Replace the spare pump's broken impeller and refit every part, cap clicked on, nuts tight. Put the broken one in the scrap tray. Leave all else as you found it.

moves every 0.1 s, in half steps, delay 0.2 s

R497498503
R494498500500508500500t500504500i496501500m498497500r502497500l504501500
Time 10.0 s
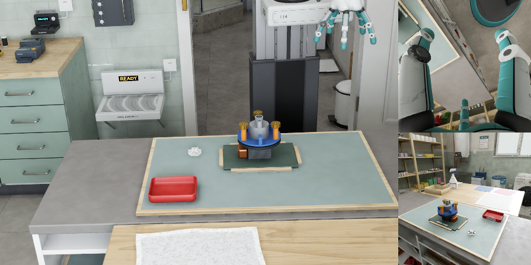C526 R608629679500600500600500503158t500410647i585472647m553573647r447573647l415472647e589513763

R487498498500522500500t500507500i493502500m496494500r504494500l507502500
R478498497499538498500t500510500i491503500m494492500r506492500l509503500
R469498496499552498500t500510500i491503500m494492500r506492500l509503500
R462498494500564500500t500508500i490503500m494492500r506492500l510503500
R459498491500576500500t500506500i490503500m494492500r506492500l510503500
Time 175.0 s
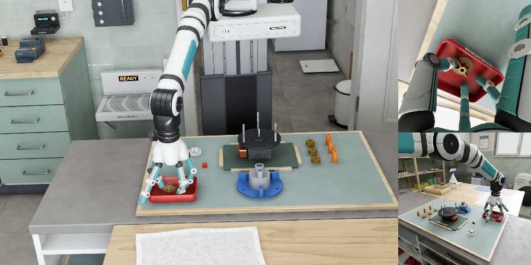C526 R469699581500600500592500462048t500467646i612464630m519526647r482526647l388463630e499594670

R501462510500504500500
R504458518500508500500
R509466539500512500500
R517480560500516500500
R522490581500520500500
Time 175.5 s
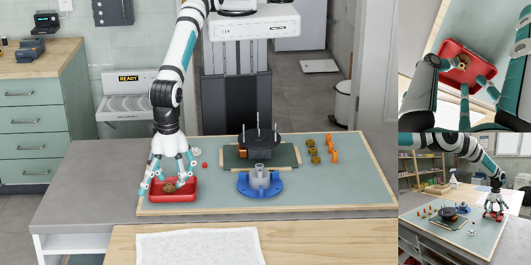C526 R469692583500600500591500459048t500468646i613464629m519526647r482526647l388463629e499585671

R526494593502522499500
R528496603502524499500
R530498610502528499500
R532500614502528499500
R532502614502528499500
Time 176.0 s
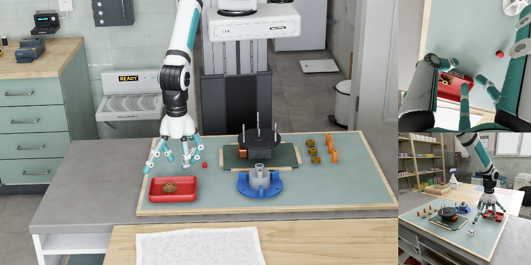C526 R475690604500600499582500443048t500468646i613464629m519526647r482526647l388463629e501561678

R530506604502526499500
R526510591502522499500
R519514567502516499500
R511516543500512500500
R506514523
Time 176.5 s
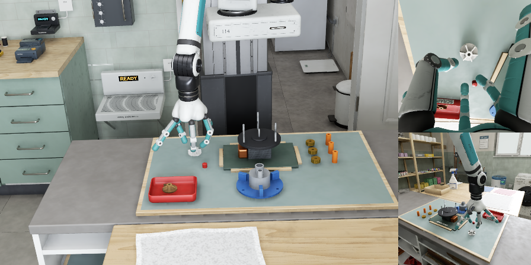C526 R483691631500600500566500425048t500468646i613464629m519526647r482526647l388463629e503545686

hold
hold
hold
hold
R499498503500502500500
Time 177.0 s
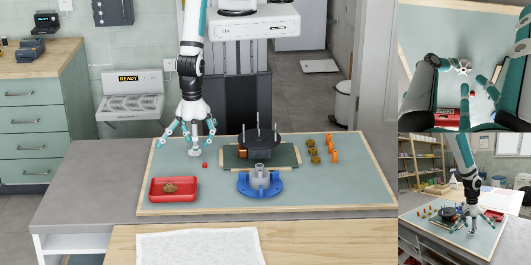C526 R485694637500600500562500422048t500468646i613464629m519526647r482526647l388463629e503544687

R498498501
R498498501500500500500
hold
hold
R497504497500494500500
R493512492500488500500
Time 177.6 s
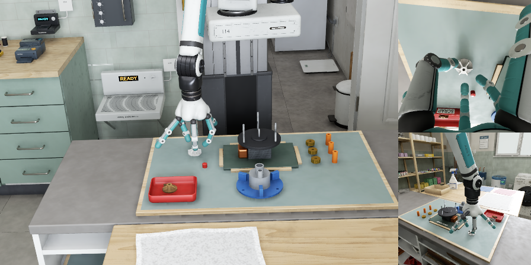C526 R484694637500600500562500421048t500468646i613464629m519526647r482526647l388463629e503544687

R494518494
R497520499
R498520501
R499518503
R501510502
